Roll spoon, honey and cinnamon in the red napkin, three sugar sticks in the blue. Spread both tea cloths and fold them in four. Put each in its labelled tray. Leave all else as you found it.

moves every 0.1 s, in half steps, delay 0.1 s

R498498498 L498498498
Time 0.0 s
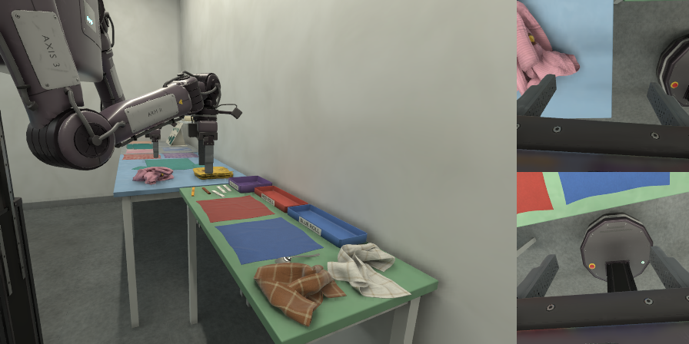C513 R464542430500600500534500406110e428516352 L377556565500600500534500406110e381509478

hold
Re516498498
Re524498494 L500498496
R500500496e522498496
Re514498500
hold
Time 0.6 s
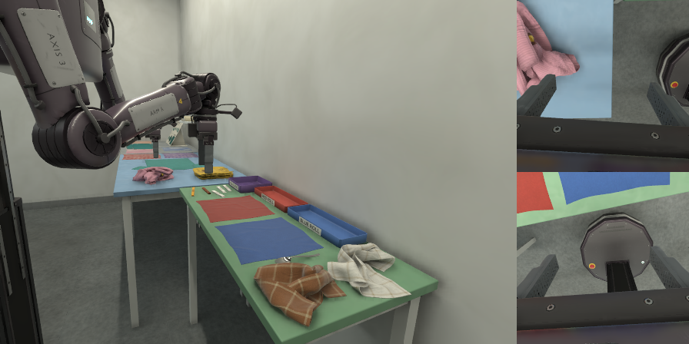C513 R464542430500600500534500406110e432515351 L377556565500600500534500406110e381509478

hold
B501501501
B508507504
B518517509
B528528514
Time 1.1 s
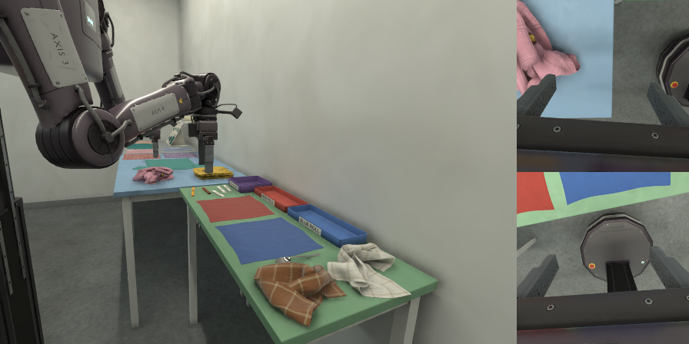C513 R464541433500600500535500406110e435515356 L376555567500600500535500406110e382508483

B536535518
B540539520
B540539520
B536535518
B529528515
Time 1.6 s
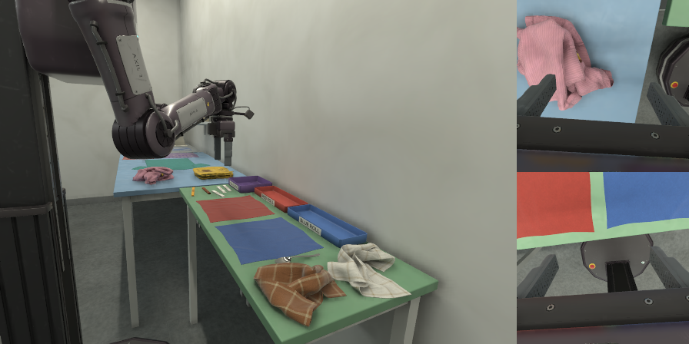C513 R473542467500600499542499409110e449515386 L376557594500600499541499409110e387509509

B520520510
B509510505
hold
hold
hold
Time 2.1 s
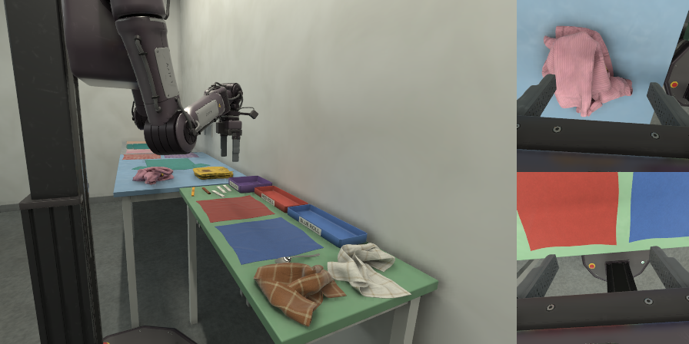C513 R475542477500600500544500410110e451516394 L374556602500600500544500410110e388509515

hold
hold
hold
hold
hold
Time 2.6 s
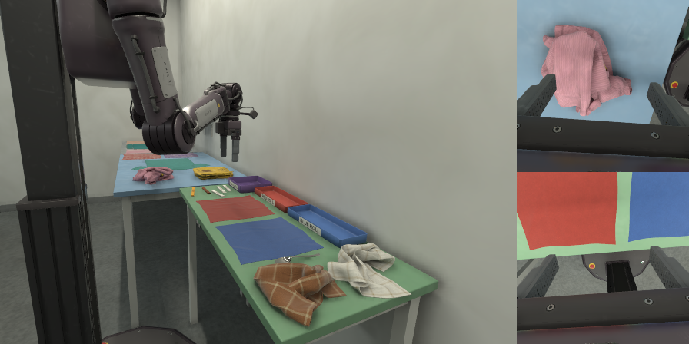C513 R475542477500600499544499410110e452515394 L374556602500600500544500410110e387509516

hold
R516512474500500500494 L518498476500514500495
R536526454500500500489 L538500460500528500490
R542530446 L546500452500532500500
R540528444500498500483 L542500452500532500485
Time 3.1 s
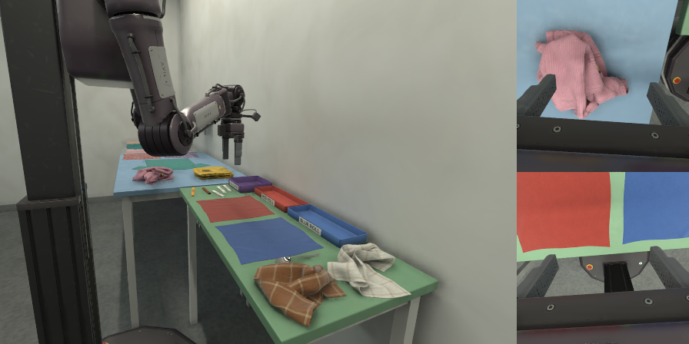C513 R480546471500600499544500410110e450517388 L380556596500600500531500405110e393512510

R538526446 L540504454500532500500
R538526448500500500488 L538506456500532500495
R538526448e472504478 L538506458500532498500
R538526446500500498494e468504482 L538506460500532498495
R536526446e472502486 L538506460500532500500
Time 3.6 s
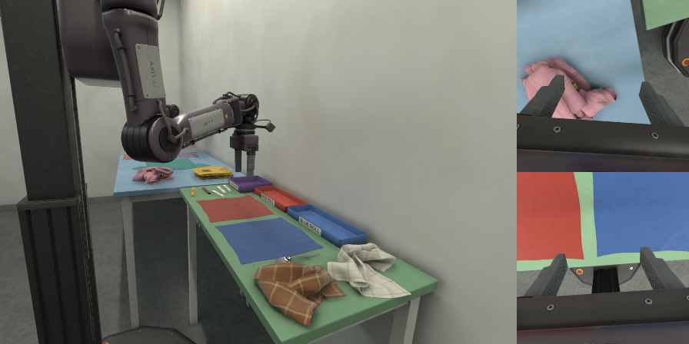C513 R491553456500600500545500411082e444518381 L391558585500600500501500400085e401514500

R536526446500498500494e474500492 L536506460500532500495
R536524448e478500496 L534508460500532500500
R536524446500500500495e482500496 L534510462500532500495
R536524446e484500498 L532510464498532500500
R534524448500500500495e488500502 L532508466498532500496
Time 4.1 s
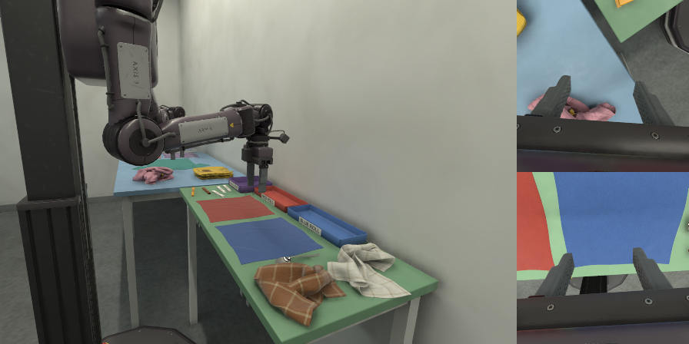C513 R502561442500600500545500411070e437518379 L401561574500600500470500405075e405516491

R534522448e492500502 L532510466500530498500
R534522446500498498495e496500500 L530512466500530498496
R534522446 L528514468500530500500
R532520446500500500495 L528516468500530500495
R532520448 L528518470500528500500
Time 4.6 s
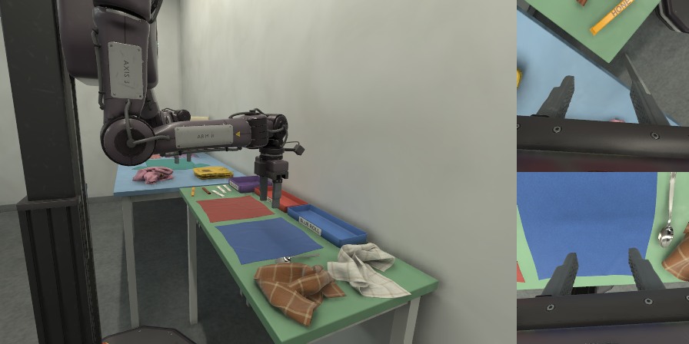C513 R512567428500600500546500411055e436518379 L410564566500600500443500418062e406516484

R532520448500500500495 L528520470500530500496
R532520448 L526522472500530500500
R532518448500498498495 L526522472500530498496e474506484
R532518448 L524524474500530498500e468506486
R530518448500500500495 L524524474500530500496e464504492
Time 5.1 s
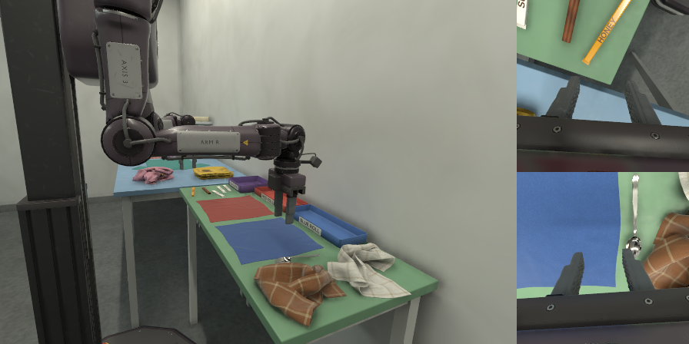C513 R521573414500600500547500412045e438518379 L418571558500600500422500438054e400517479

R530516448500500500500 L522526476500528500500e464504500
R528514452 L520526480500526500500e464504504
R516508470 L512516488500518500500e478502504
R504502490 Le494500502
L498498498500500498500
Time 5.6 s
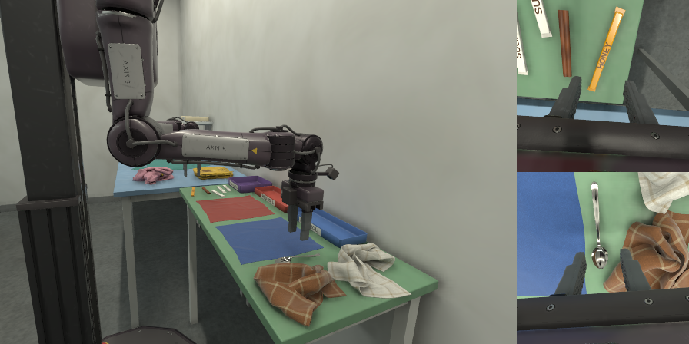C513 R528577403500600500547500412040e441518379 L423577554499600500410499456050e393518479

hold
hold
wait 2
R498498498
R498498496 L498496498
hold
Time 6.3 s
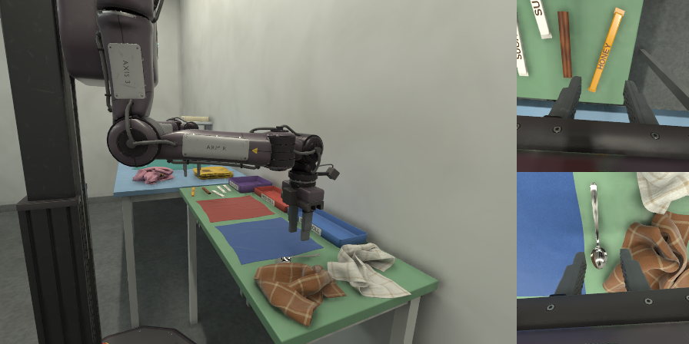C513 R528577403500600500547500412040e441518379 L423577554500600500410500456050e394518478

hold
hold
R502520506500500500496 L502518492500508500495
R504538512500502500492 L506538486500518500489
R504542512 L504544484500522500500
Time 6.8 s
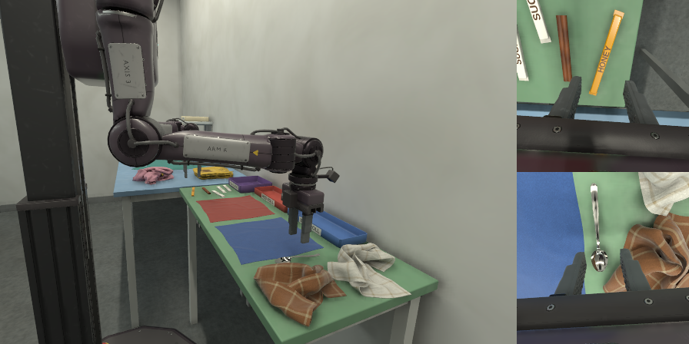C513 R528581404500600500546500411034e443518378 L424581552500600500407500462045e388518480

R504538510500502500494 L504540486500520500489
R504534506500504500500 L502534488500520500500
R502528504 L502528492500520498500
R500524502 L502524496500512498500
R498520500 L498520498
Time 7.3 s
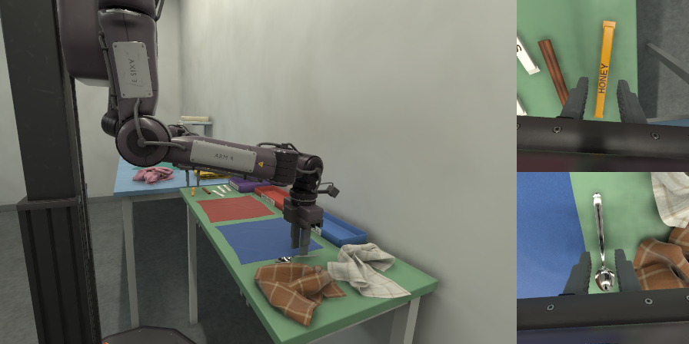C513 R529590406500600500545500411028e446518377 L425590550500600499402500479034e375516487

R498518498 L498518498
R500516498 L498516498
R498512498 L498512498
R498508498 L500508498
hold
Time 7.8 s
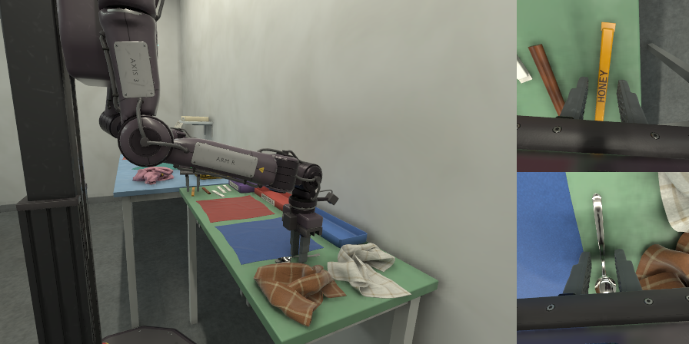C513 R529594406500600500545500410028e447518376 L425595550500600500402500479034e372515489

hold
R500500500
hold
hold
R498498498 L500500500
hold
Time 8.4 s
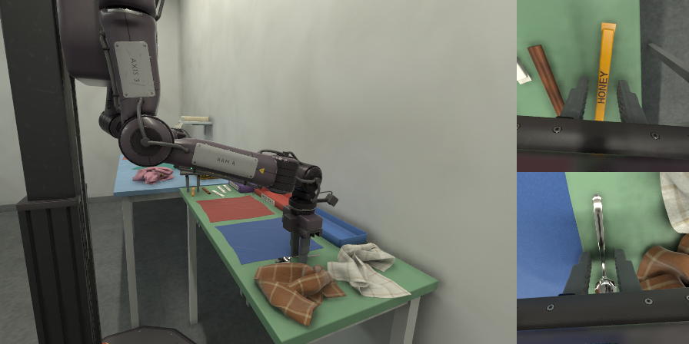C513 R529595406500600500545500411028e447518376 L425595550500600500402500479034e372515489

L498502498
hold
hold
L500498500
hold
hold
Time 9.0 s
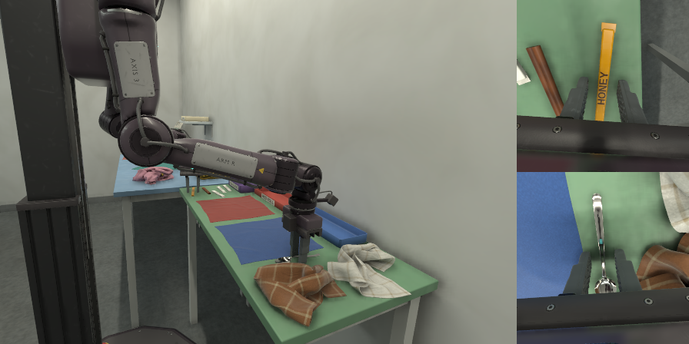C513 R529595406500600500545500411028e447518376 L425595550500600500402500479034e372515489

L498502498
L498504498
hold
hold
L498500498500500500497
L498496498
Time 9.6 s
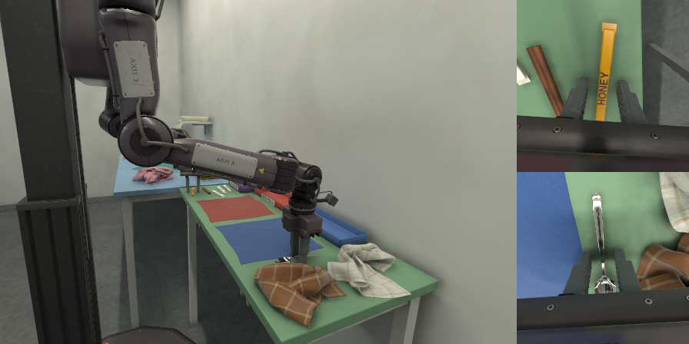C513 R529595406500600500545500411028e447518376 L425596550500600500402500479034e372515490

hold
hold
L500498498500500500497
hold
L500498498500500500497
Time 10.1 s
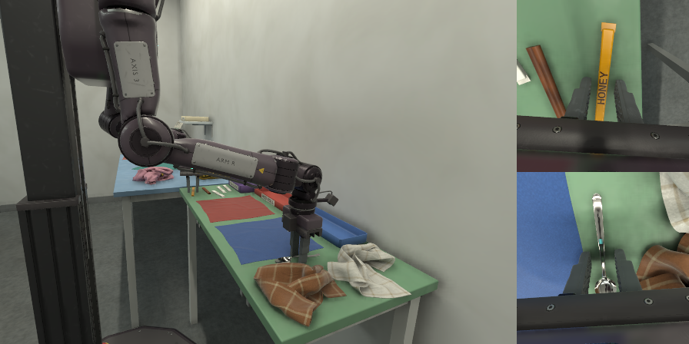C513 R529595406500600500545500411028e447518376 L425595550500600500402500479028e372515489

hold
L498498500500500500497
hold
L498498498502500500497
hold
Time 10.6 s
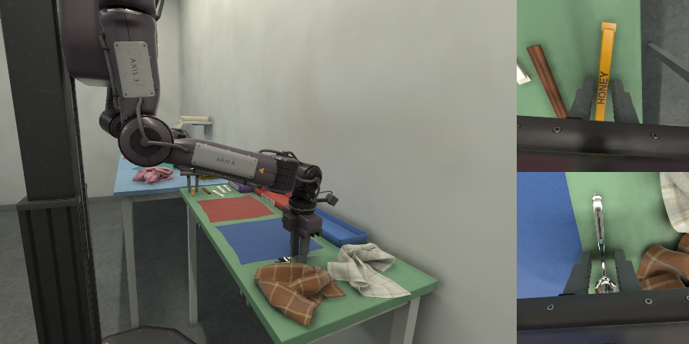C513 R529595406500600500545500411028e447518376 L425595550500600500402500479019e372515489

L500500498500500500497
hold
L498498500500500500497
hold
L498498498500500500497
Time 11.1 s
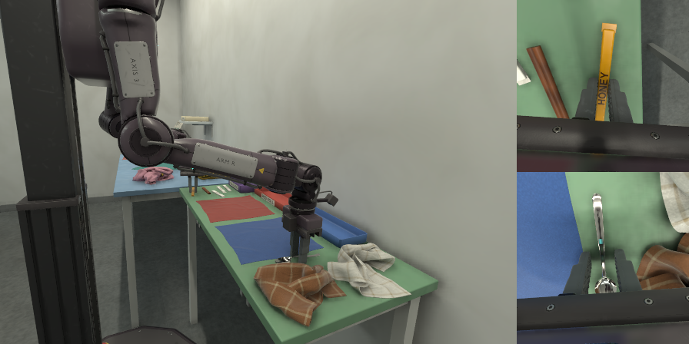C513 R529595406500600500545500411028e447518376 L425595550500600500402500479013e372515489

hold
hold
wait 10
R500500498500502498495
hold
R498498498500500500500
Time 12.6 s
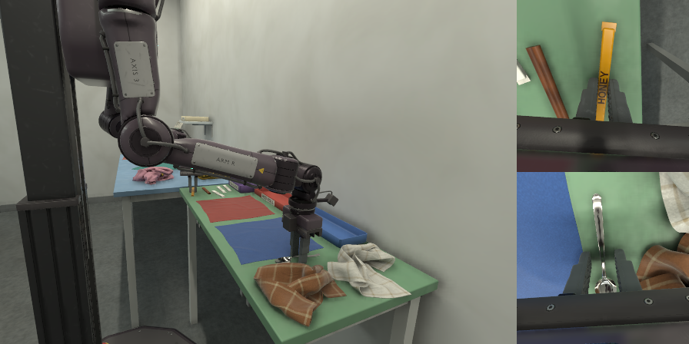C513 R529595406500600500544500410028e447518376 L425595550500600500402500479012e372515489

hold
R498498500500500500495
hold
R498500498500500500495
hold
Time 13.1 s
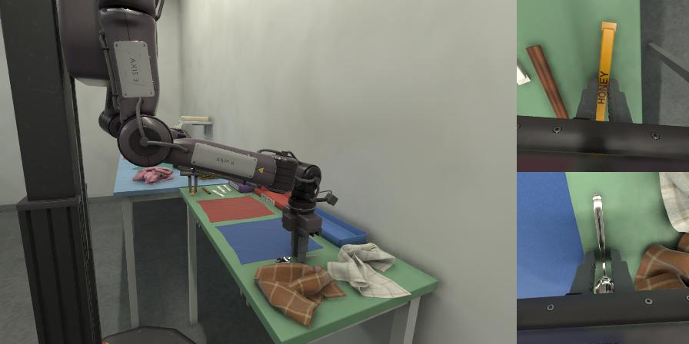C513 R529595406500600500544500410013e447518376 L425595550500600500402500479012e372515489

R500500498500500500496
hold
R500498498502500500497
hold
hold
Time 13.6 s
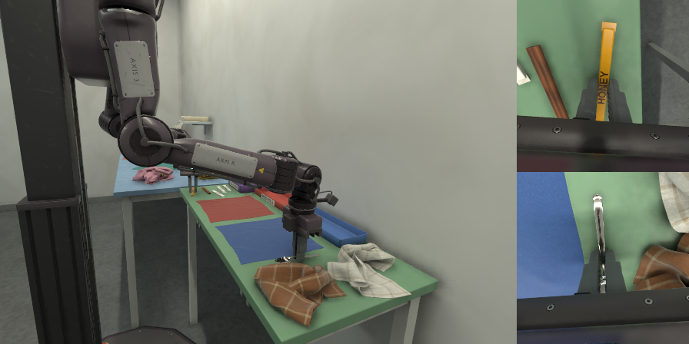C513 R529595406500600500544500410006e447518376 L425595550500600500402500479012e372515489

hold
R498500500500500500497
R498500500500500500504
hold
hold
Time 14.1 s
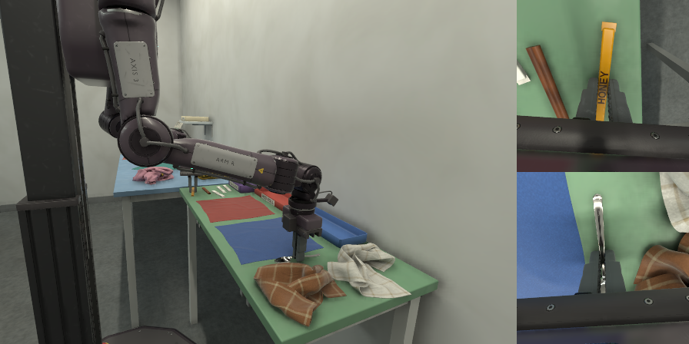C513 R529595406500600500544500410005e447518376 L425595550500600500402500479012e372515489

hold
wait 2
L502476498
L504454496
L506454492
L506462488
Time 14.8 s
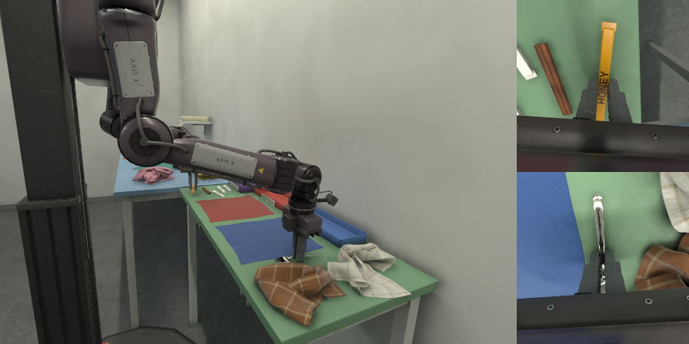C513 R529595406500600500544500410005e447518376 L425589549500600500402500479012e376516486

L514470482500496500500
L522478472500492500500
L532482458500492500500
L542484446500492500500
L548488438500490500500
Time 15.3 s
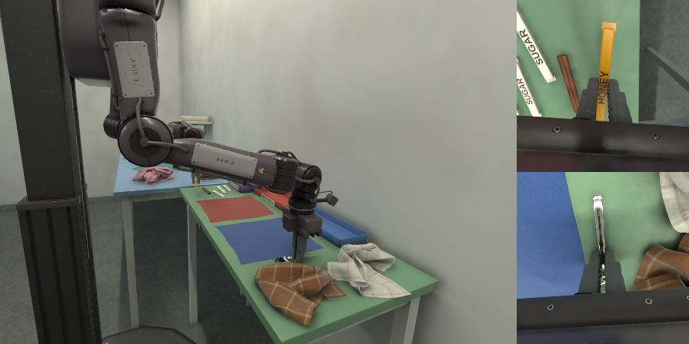C513 R529595406500600500544500410005e447518376 L432583542500600500404500474012e382518477

L552490434500490500500
L552492434500492500500
L550496434500492500500
L550500436500492500500
L550504434500494498500
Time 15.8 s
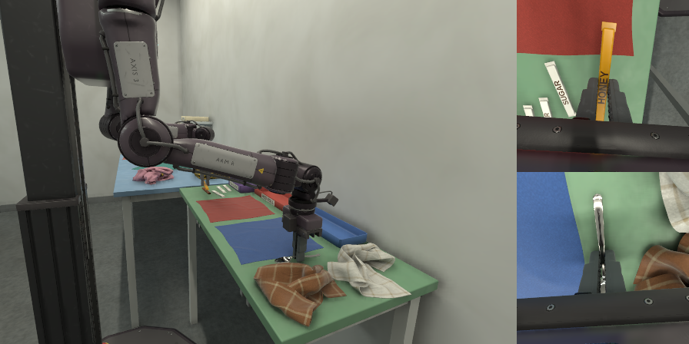C513 R529595406500600500544500410005e447518376 L447581524499600500406500465012e380517474

L552510430500494498500
R498498498 L552514430498494500500
L552516432498494500500
L548518438500492498500
L534518452500492498500
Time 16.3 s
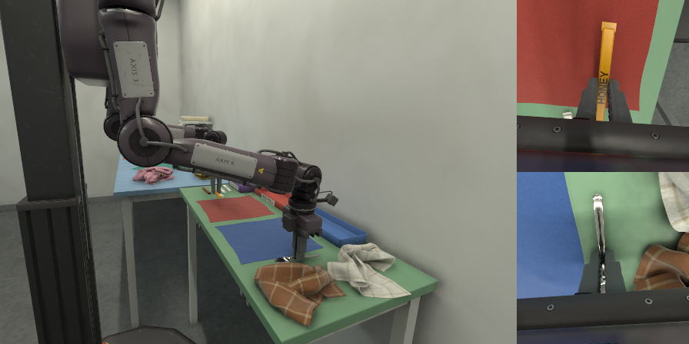C513 R529595406500600500544500410005e447518376 L461584505499600500409500459012e380517481

L522520464500494500500
L514518476
L508518486
L504520490
L502520492
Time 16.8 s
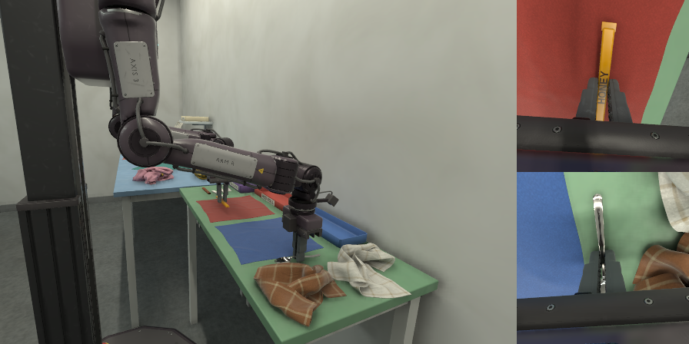C513 R529595406500600500544500410005e447518376 L467590497499600500410500456012e382517486

L500520494
L500520496
L498512498
hold
hold
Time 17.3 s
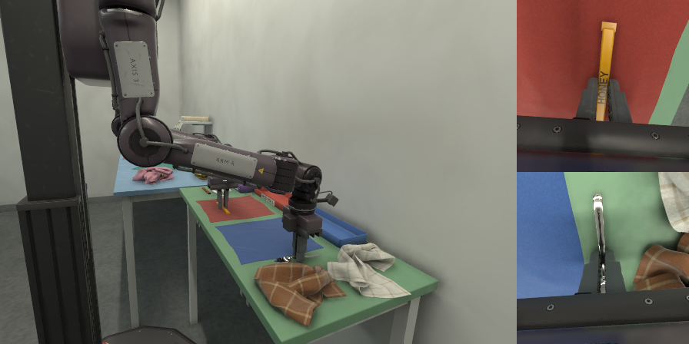C513 R529595406500600500544500410005e447518376 L467595496500600500410500456012e383517488

hold
hold
hold
L498500502
hold
hold
hold
L498498500500500500512
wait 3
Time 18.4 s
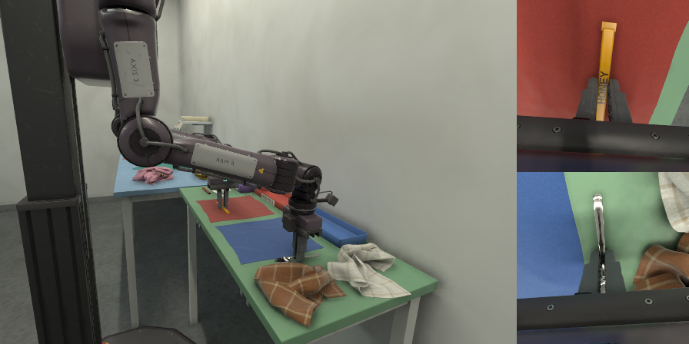C513 R529595406500600500544500410005e447518376 L467595497500600500410500456015e383517488

hold
hold
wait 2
L498482500
L498464500500500498503
L496462502
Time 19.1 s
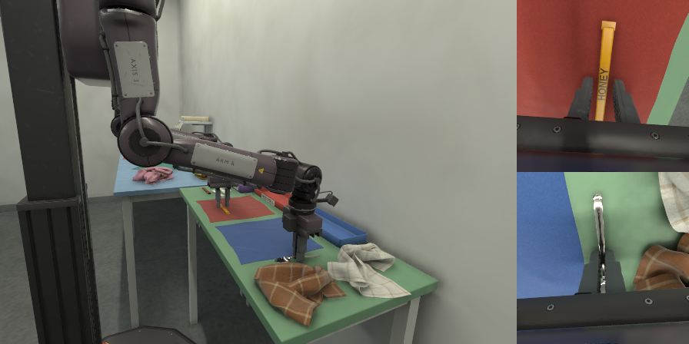C513 R529595406500600500544500410005e447518376 L467591497500600500410500456024e382517486

L494468506
L490472518
L484478532
L474480552500498502500
L468480566
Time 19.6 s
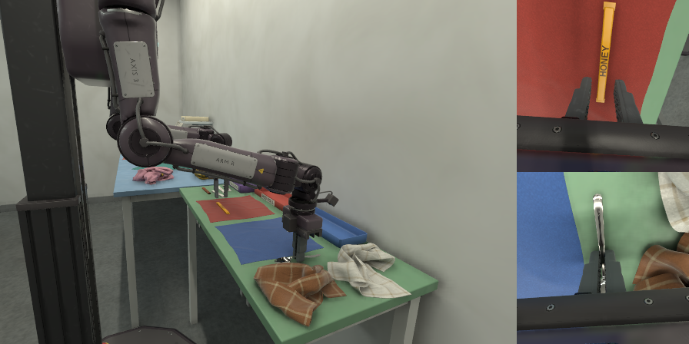C513 R529595406500600500544500410005e447518376 L463584504500600500410500455027e381518480

L462484578
L458488584500498500503
L460490582
L462492578
L466496570
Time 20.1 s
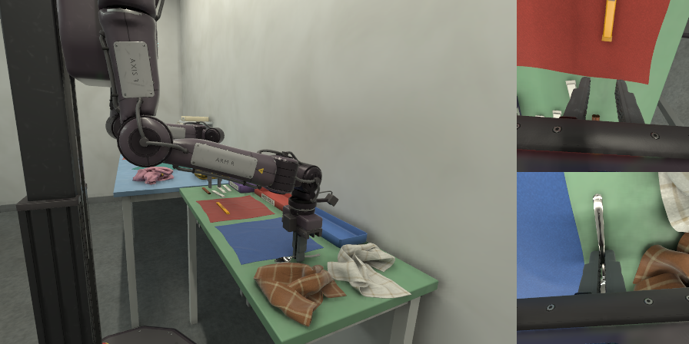C513 R529595406500600500544500410005e447518376 L453581526500600500411500455030e385518477

L468500566500498500500
L470504562
L470506560502498500500
L470508560
L472512560500498500500
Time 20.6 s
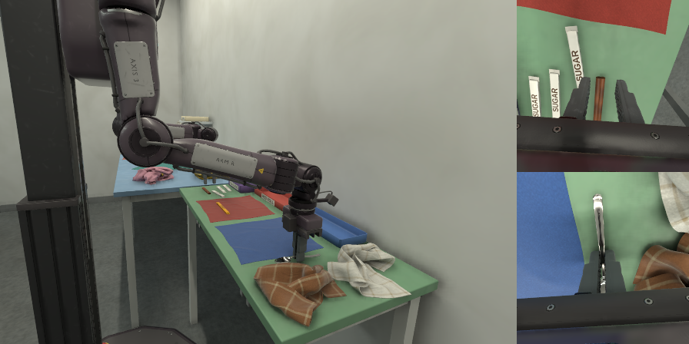C513 R529595406500600500544500410005e447518376 L445582544500600500412500453030e388518484

L472514558
L474516554502498500500
L482510532
hold
hold
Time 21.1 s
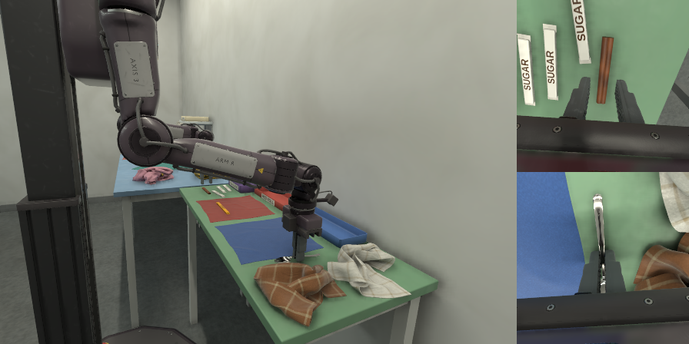C513 R529595406500600500544500410005e447518376 L439586555500600500412500452030e387517492

hold
L500498498
hold
L500498500
L500498498
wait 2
L500498498
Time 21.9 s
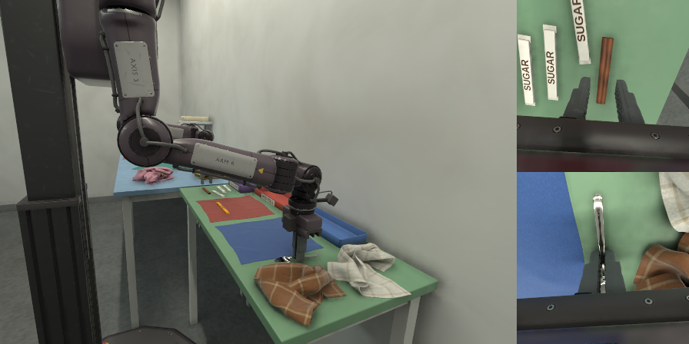C513 R529595406500600500544500410005e447518376 L440586555500600500412500452030e386517492

hold
L498508500
L494526504
L492534506500502500497
L494528506e492496514
L496520502
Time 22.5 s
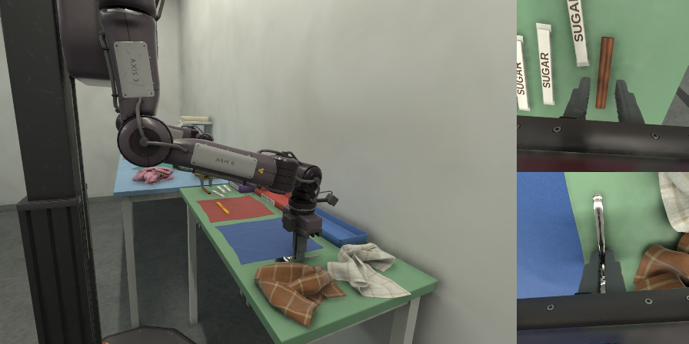C513 R529595406500600500544500410005e447518376 L439591556500600500412500453030e384516495

L498514498
L498510498
L498506498
L498504498
hold
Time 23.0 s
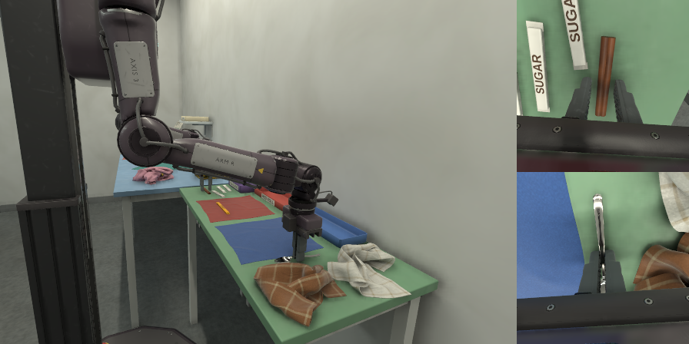C513 R529595406500600500544500410005e447518376 L438595556500600500412500453027e382516496

hold
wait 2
L500498500500500500497
L500498500500500500496
hold
L498498498500500500497
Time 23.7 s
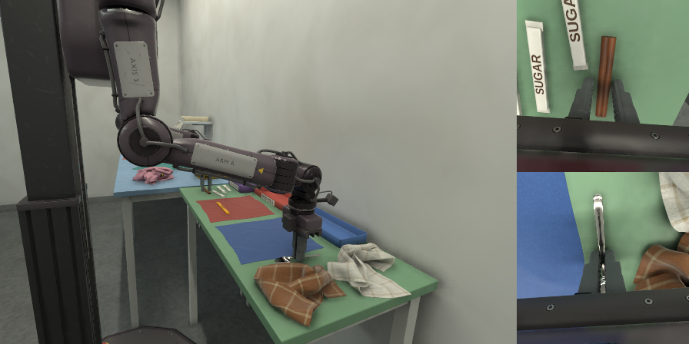C513 R529595406500600500544500410005e447518376 L439595556500600500412500453023e383516497

hold
L498498498500500500497
hold
L500498498500500500497
hold
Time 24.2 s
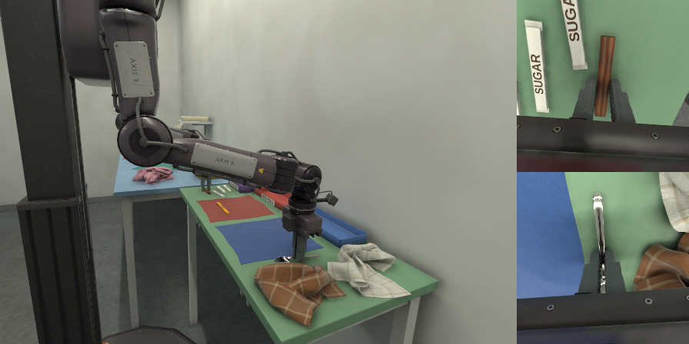C513 R529595406500600500544500410005e447518376 L439595556500600500412500453015e383516496

hold
L498498498
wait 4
L500478496
L502458494
L502456494
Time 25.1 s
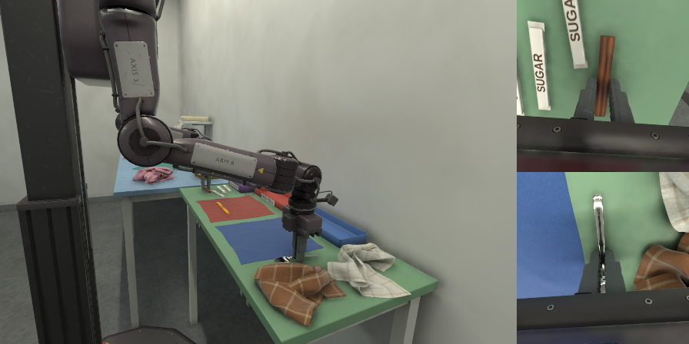C513 R529595406500600500544500410005e447518376 L439591556500600500412500453015e384516494

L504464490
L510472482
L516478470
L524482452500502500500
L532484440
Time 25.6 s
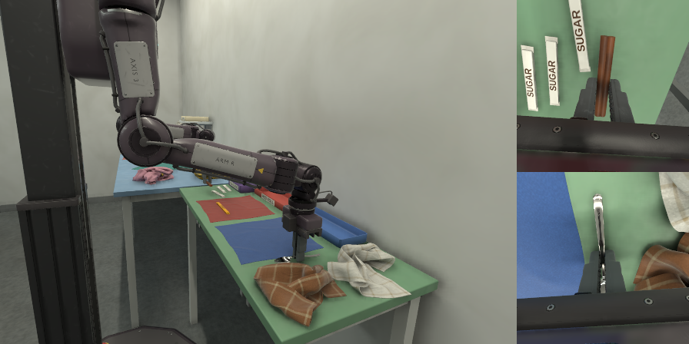C513 R529595406500600500544500410005e447518376 L443584549500600500411500453015e388518487

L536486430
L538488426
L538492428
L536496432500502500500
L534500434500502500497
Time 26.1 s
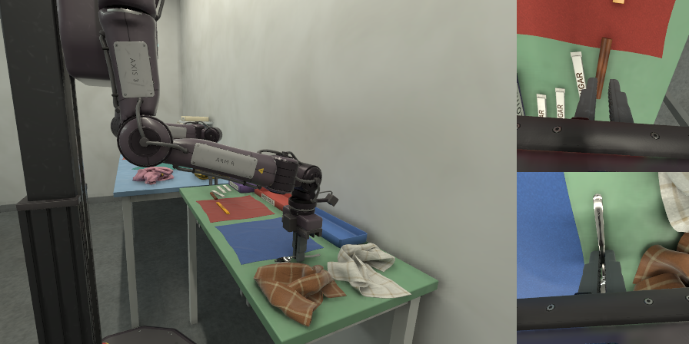C513 R529595406500600500544500410005e447518376 L453581530500600500411500454013e386518479

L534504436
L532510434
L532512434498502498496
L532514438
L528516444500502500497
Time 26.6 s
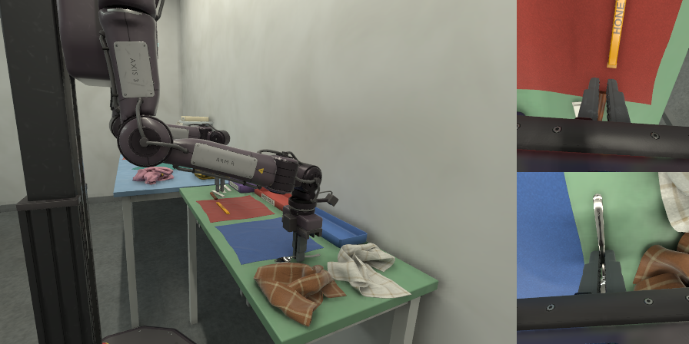C513 R529595406500600500544500410005e447518376 L463584512500600500411500455009e384518481

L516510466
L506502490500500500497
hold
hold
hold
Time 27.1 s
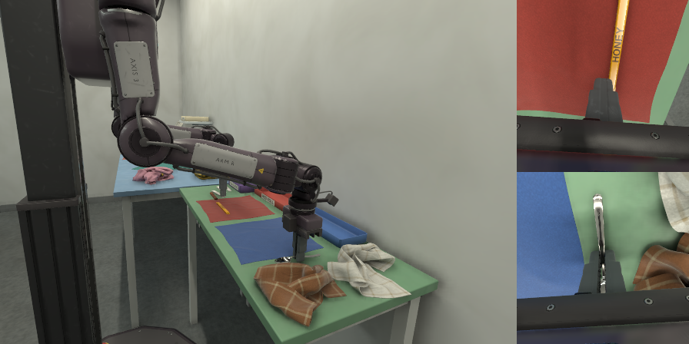C513 R529595406500600500544500410005e447518376 L466585508499600500410500456000e384518483

L484500522500500500509
L470500544500500500515
L464500554
L464500554500500498523
L464500552
